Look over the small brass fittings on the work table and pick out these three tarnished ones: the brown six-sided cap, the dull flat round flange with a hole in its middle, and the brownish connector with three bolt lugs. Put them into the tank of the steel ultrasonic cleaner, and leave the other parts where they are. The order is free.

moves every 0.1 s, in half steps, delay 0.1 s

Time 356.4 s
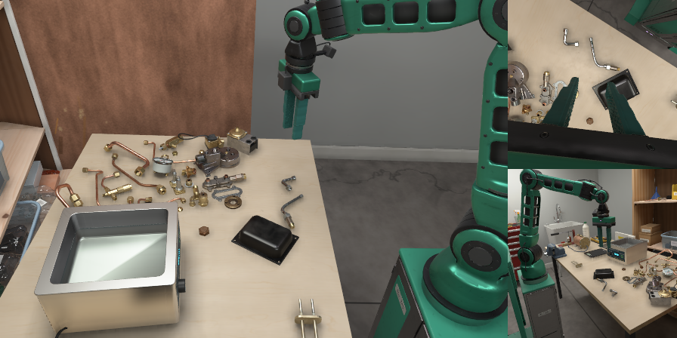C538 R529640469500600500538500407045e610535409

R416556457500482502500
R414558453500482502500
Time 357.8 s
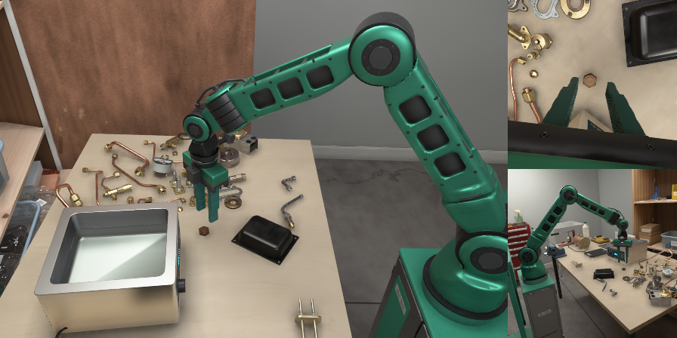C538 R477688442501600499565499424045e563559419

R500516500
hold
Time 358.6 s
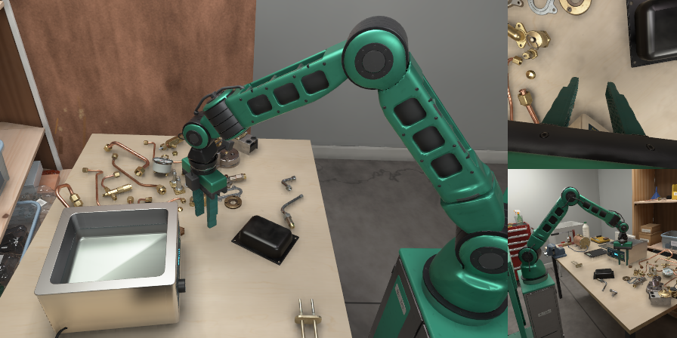C538 R477692442500600500565500424045e561561420

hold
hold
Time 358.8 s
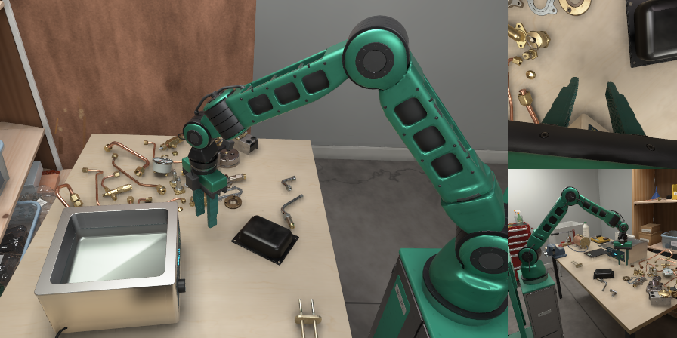C538 R477692442500600500565500424045e561561419

R494494498496486500500
R486492497492470500500
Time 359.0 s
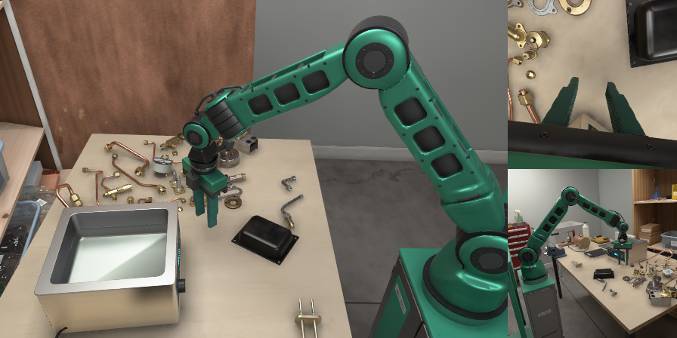C538 R477692442500600499565500424045e561561420

R480490497492464500500
R476490497492464500500
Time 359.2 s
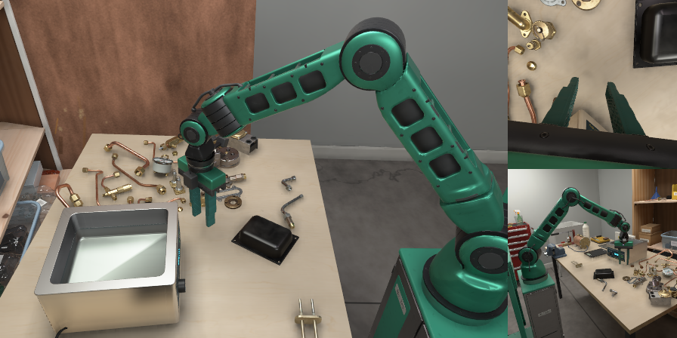C538 R475691442501600496574497433045e560562420

R470488497490464502500
R468490497490466502500
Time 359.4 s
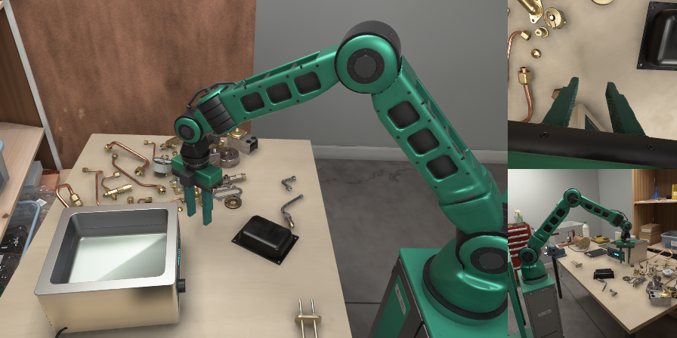C538 R472690441501600494582495443045e559563421

R468488497490466502500
R468488495492464504500
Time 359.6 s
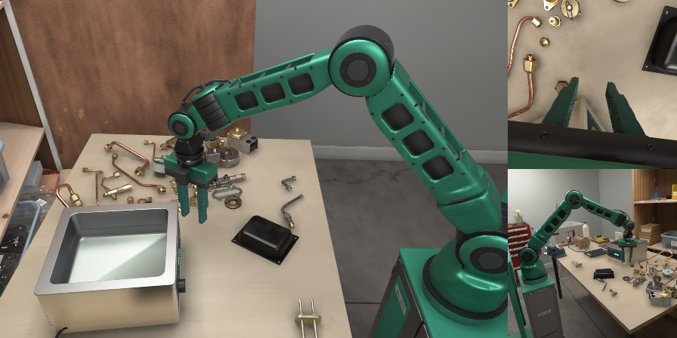C538 R469689441502600491587494451045e557566422

R470488497490464504500
R470488495490464504500
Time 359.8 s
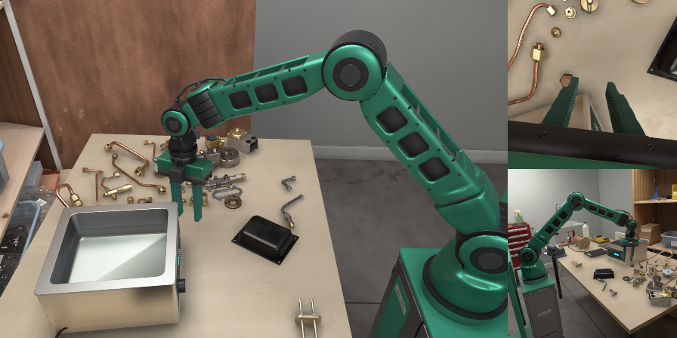C538 R465688440503599487594493467045e554568423

R474494499490466504500
R476492495490466506500
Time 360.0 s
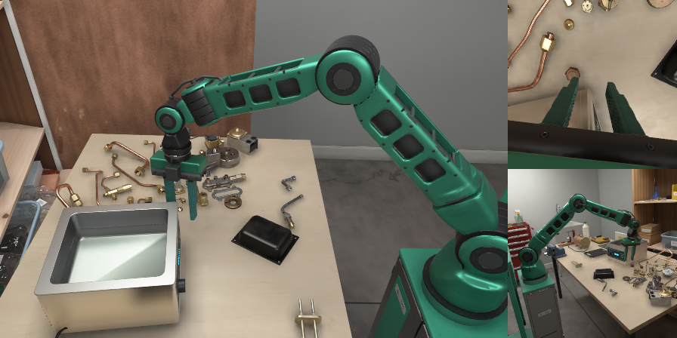C538 R461687440504599484598493479045e552572425

R480492497490466506500
R480492495490464508500
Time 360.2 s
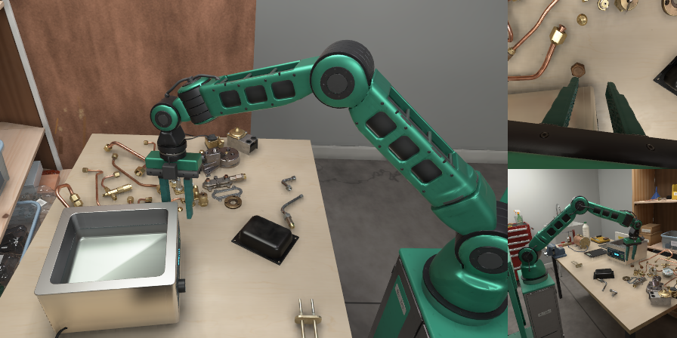C538 R459687440504598481599494491045e550574427

R482494495490466508500
R486496497490468506500
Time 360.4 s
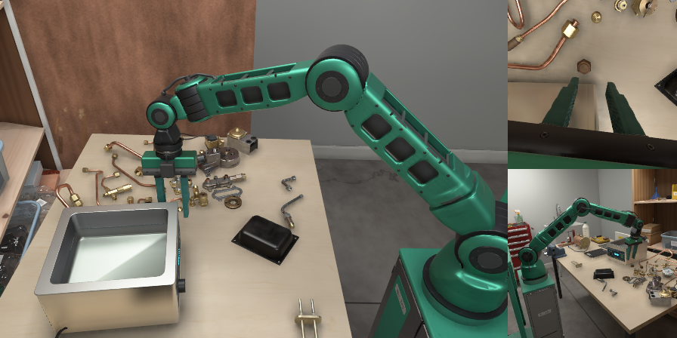C538 R457686439504598478600497504045e549577429

R486500499492478506500
R490502498496488504500
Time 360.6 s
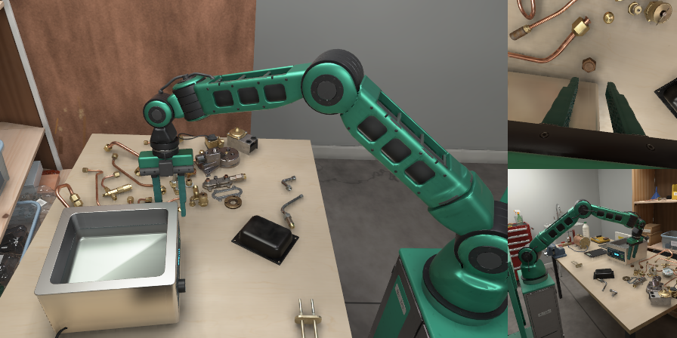C538 R455686439505597476599498515045e547580431

hold
R500498498
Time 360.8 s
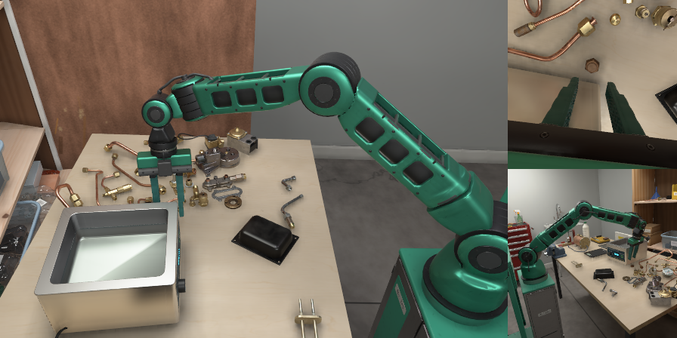C538 R454686439505597475598500518045e546582432

hold
hold
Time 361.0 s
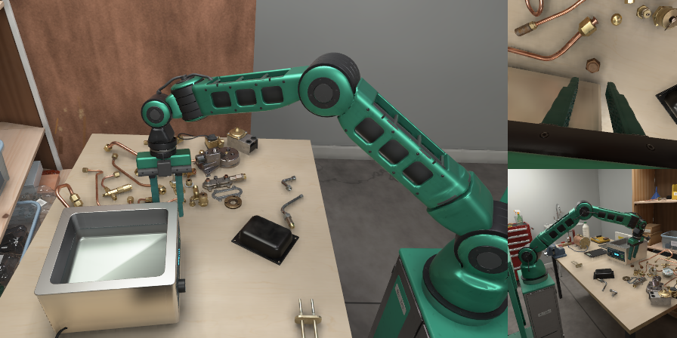C538 R454686439505597475598500518045e546583432

R502512498500502500500
R500528498
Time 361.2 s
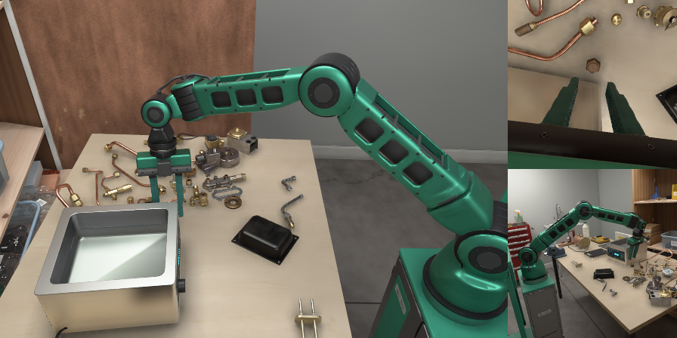C538 R454686439505597475598500518045e546583432

R500544498498504500500
R500550498498504500500
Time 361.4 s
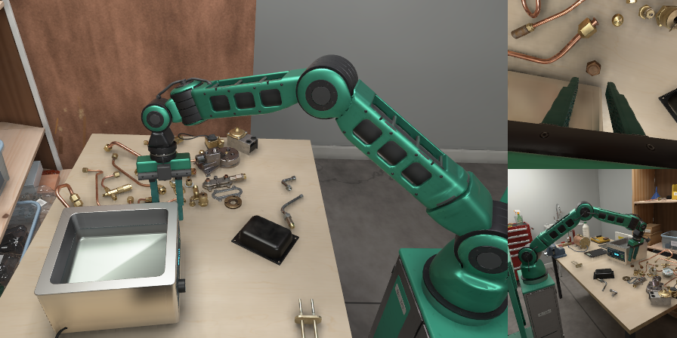C538 R453690439505597475598500517045e545584432

R502550500500504500500
R502542498
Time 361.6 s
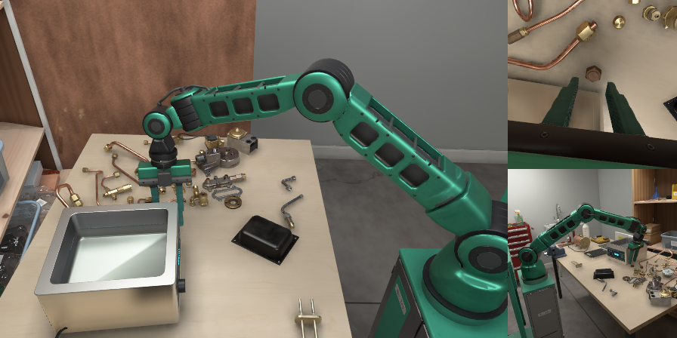C538 R453696439505596474599500516045e544586433

R504526500
R502518500
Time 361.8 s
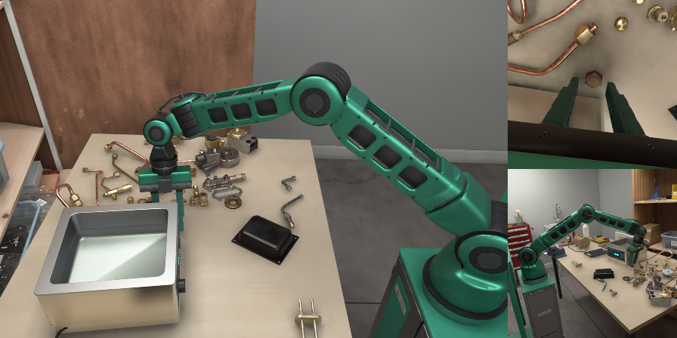C538 R453700439504596474599499515045e543588432

R502506500
hold
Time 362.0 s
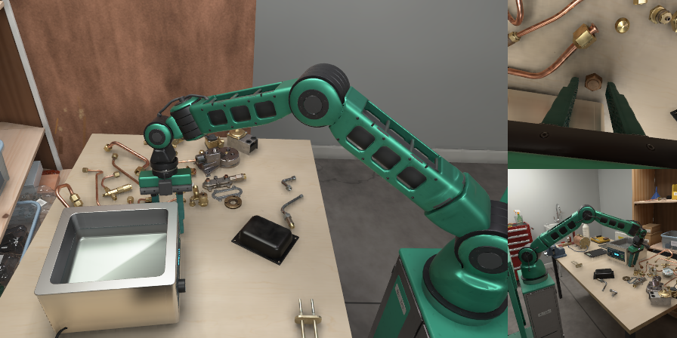C538 R453702439504596474599499515045e542589432

R504498500
R504498500500500500460
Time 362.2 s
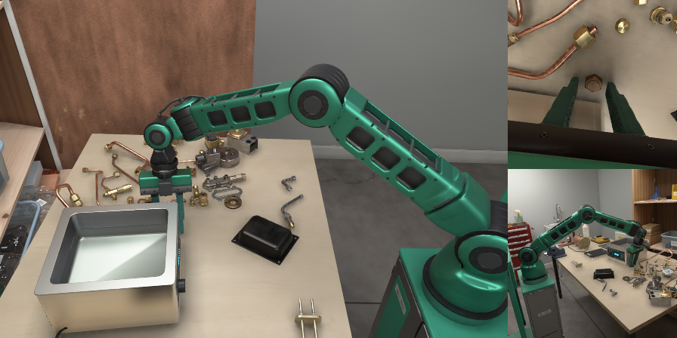C538 R453702439504596474599500515045e542589432

R502498500500500500460
R502498500500500500460
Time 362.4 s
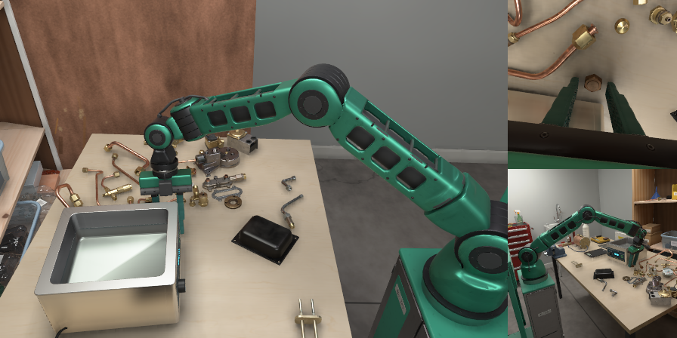C538 R453702439505596474599499515045e542589432

hold
hold
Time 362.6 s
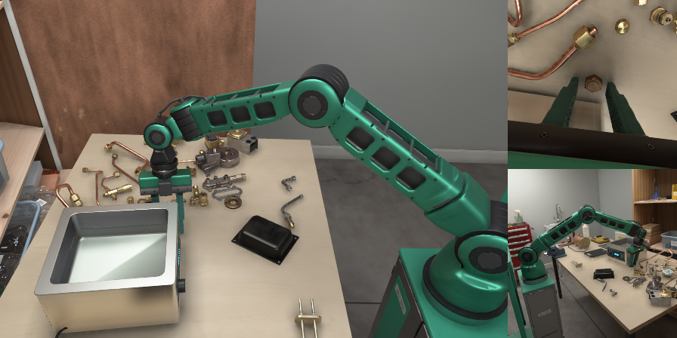C538 R453702439505596474599499515035e542589432

R502496500500500500474
hold
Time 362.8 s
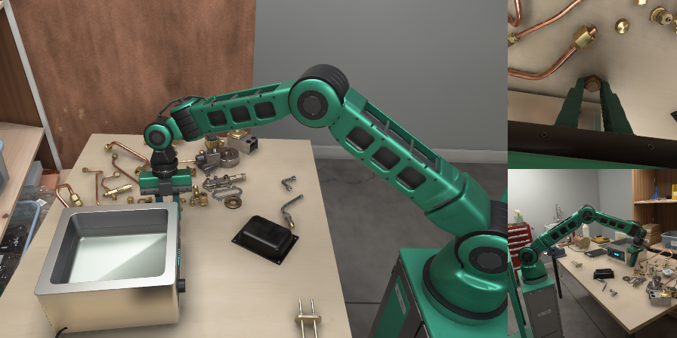C538 R453702439505596474599499515026e542589432

hold
R504498498
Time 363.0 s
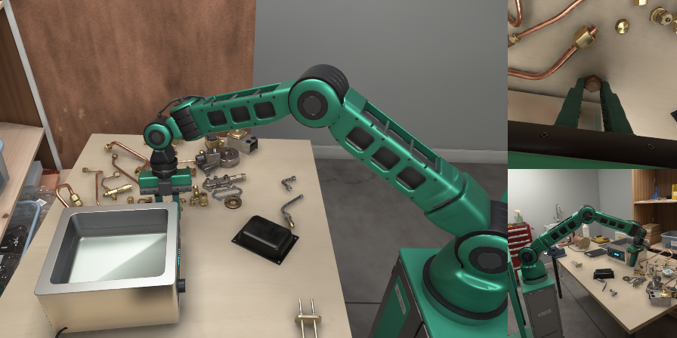C538 R453702439505596474599499515026e542589433

hold
hold
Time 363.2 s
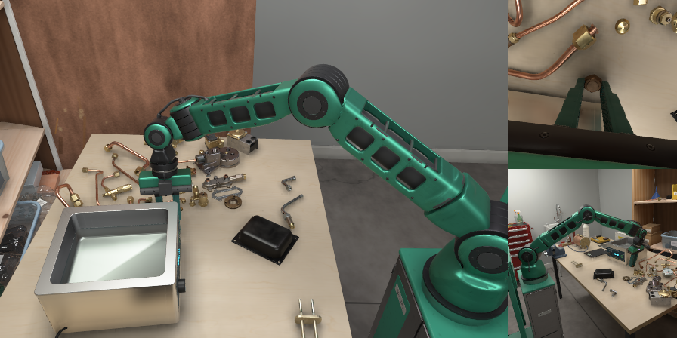C538 R453702439505596474599499515026e542589433

hold
hold
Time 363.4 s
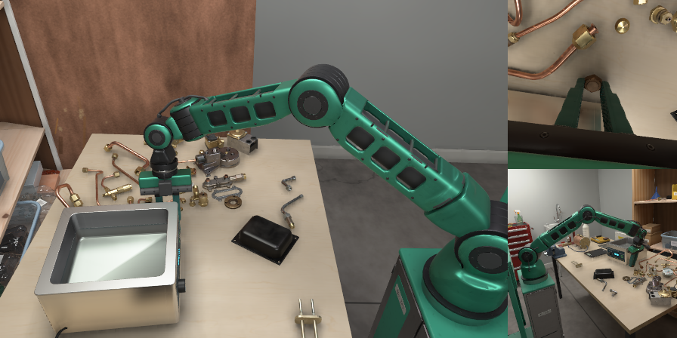C538 R453702439505596474599499515026e542589432

hold
R502484500
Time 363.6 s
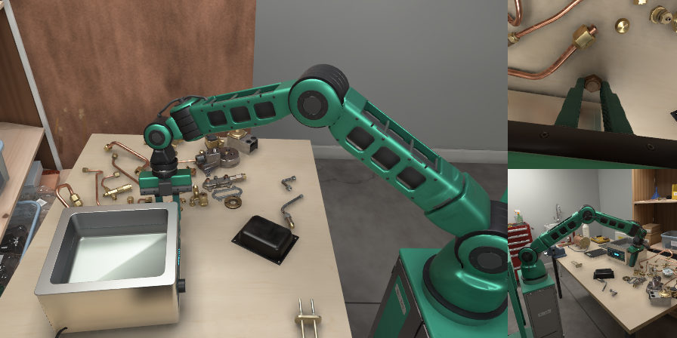C538 R453702439505596474599499515026e542589432

R502466500
R502440500
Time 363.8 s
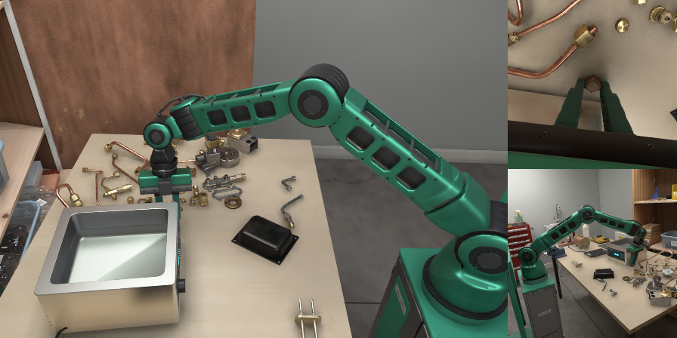C538 R453701439505596474599499515026e542589432

R504424500
R504404500
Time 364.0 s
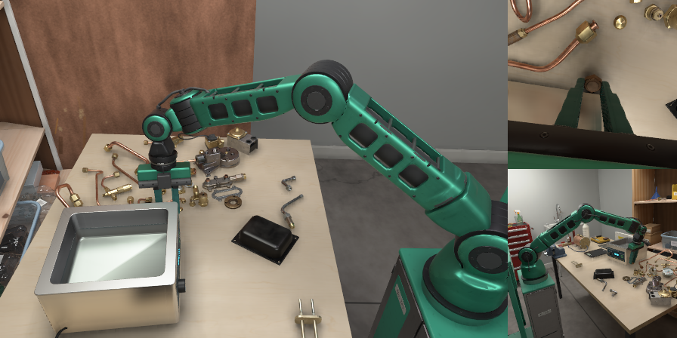C538 R453694439504596474599499515026e543587432

R502394500504500500500
R500390496508500502500
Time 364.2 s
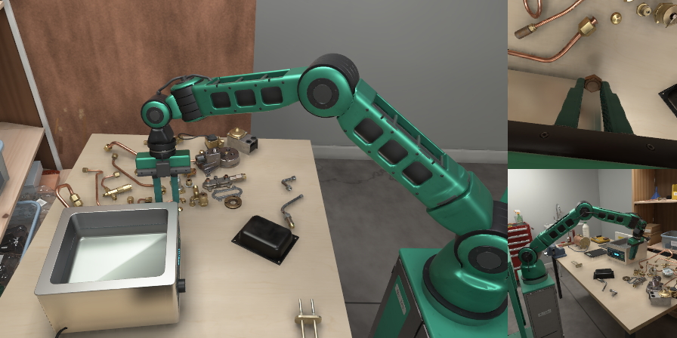C538 R453684439504597474599500515026e546583432

R496394490510500502500
R489400476512500502500
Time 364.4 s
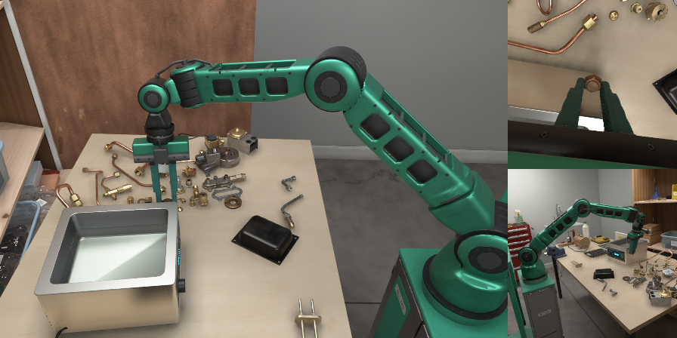C538 R453673438503597478599500515026e548579430

R480416455514500501500
R471442431514500501500
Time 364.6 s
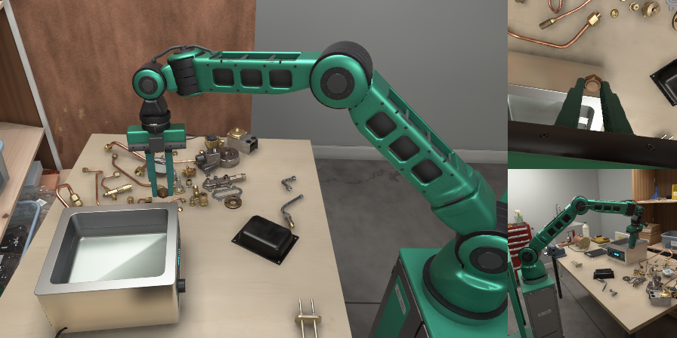C538 R451663436503598482599500515026e550575426

R463472412516500503500
R461508410516500503500
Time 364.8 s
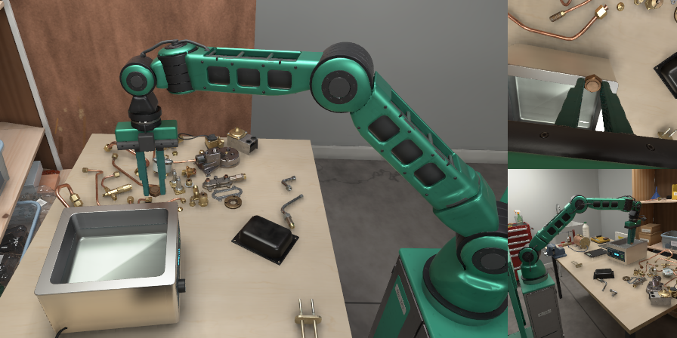C538 R447658428503599487599499515026e549573420

R463532418514500503500
R474566443512500502500
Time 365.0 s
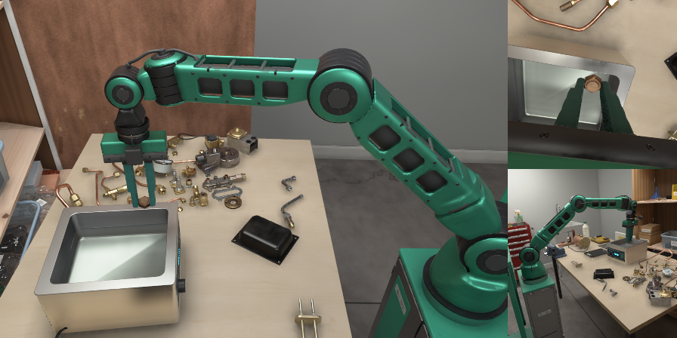C538 R443660419502600492599499515026e546573411

R485584465512498504500
R495590484
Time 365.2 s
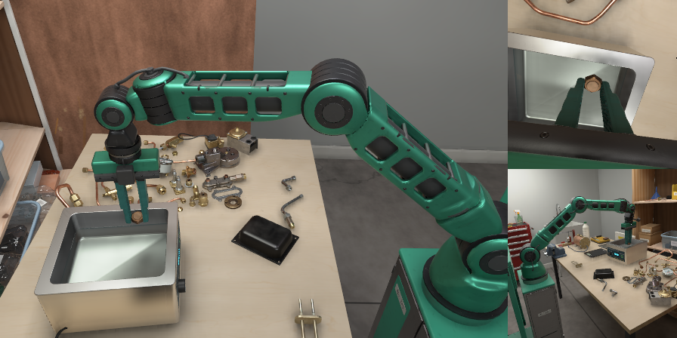C538 R441667413501600496599499515026e543575405

R500580496506500502500
R502568502
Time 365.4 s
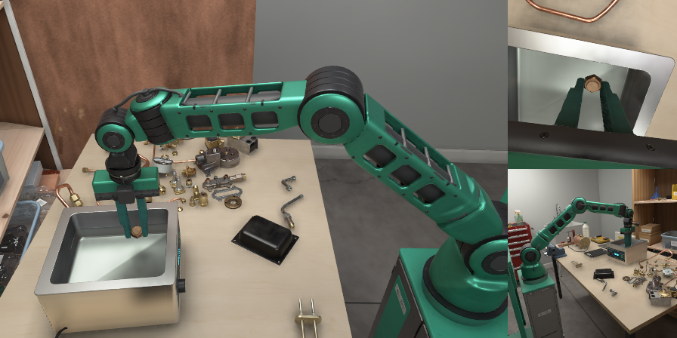C538 R440677412500600499599500515026e541577400

R502554498e468546503
R504538502
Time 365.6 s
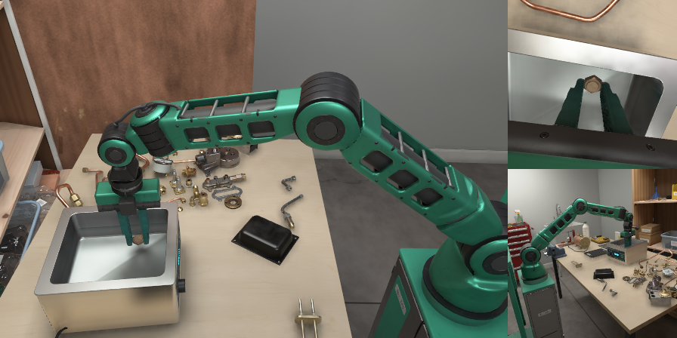C538 R440682412500600500599500515026e539579399

R504524502500500500519
hold
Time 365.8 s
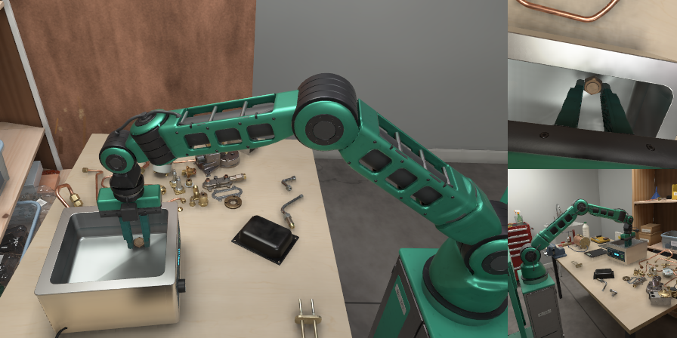C538 R440687412500600500599500515026e539580400

R504502498
hold
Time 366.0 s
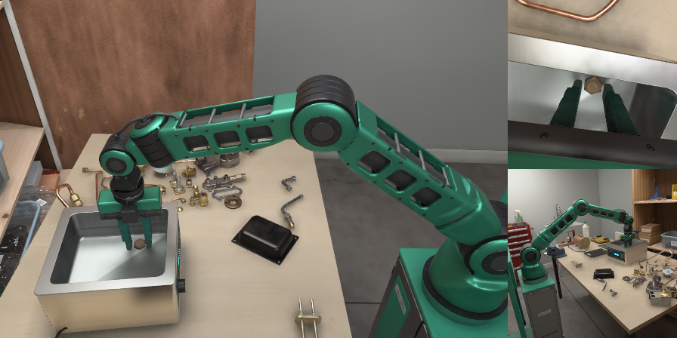C538 R440688412500600500599500515046e538581400

hold
R502498500
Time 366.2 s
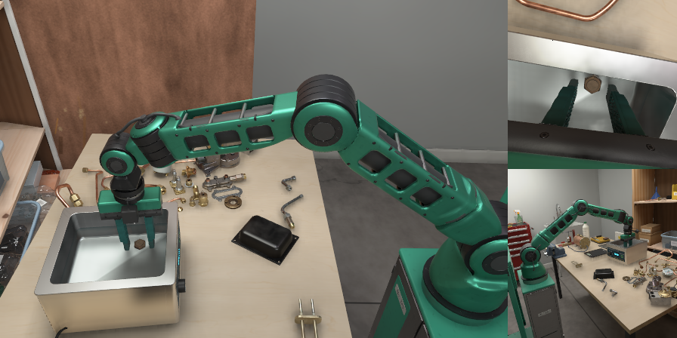C538 R440688412500600500599500515045e538580399

hold
hold
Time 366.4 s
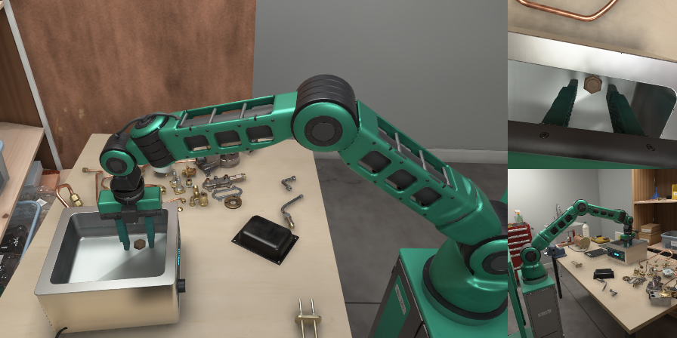C538 R440688412500600500599500515045e538580399

hold
R504482500
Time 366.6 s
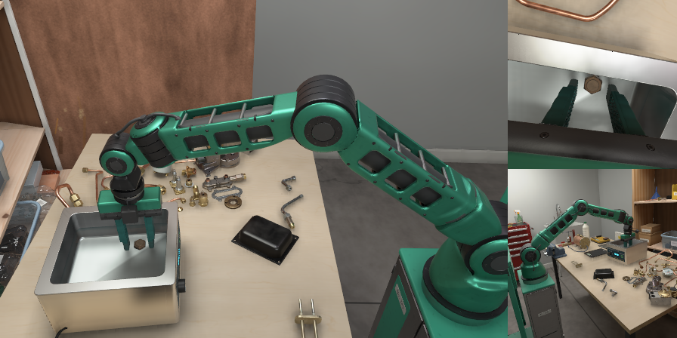C538 R440688412500600500599500515045e538580399

R504464500
R502436500
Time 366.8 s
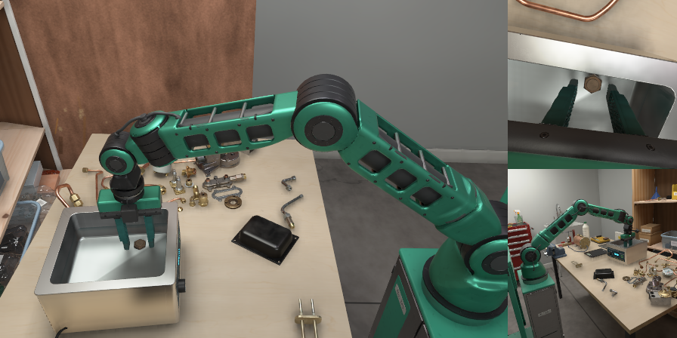C538 R440686412500600500599500515045e539580399

R502420500500500500524
R510398506
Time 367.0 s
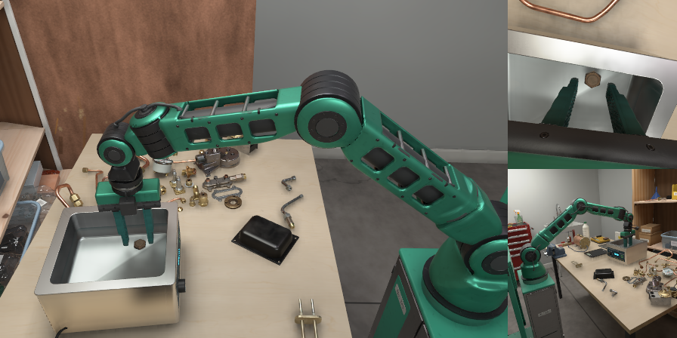C538 R440680412500600500599500515045e540578400

R519396517500498500500
R537410537
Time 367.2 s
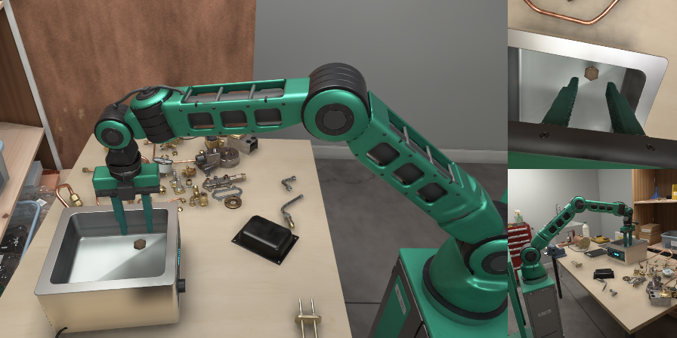C538 R441669413500600500599500515045e542575400

R556432558500496500500
R571460575500496500500
